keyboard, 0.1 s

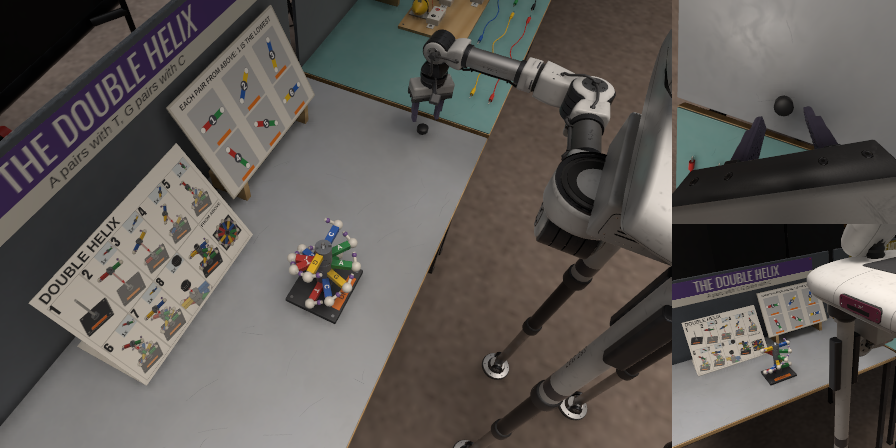R 250 973 1028, -1 100 0, -99 -1 -17, 54. Base. Camera 1803, 0 83 56, 100 0 0

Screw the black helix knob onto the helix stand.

> f10 e1
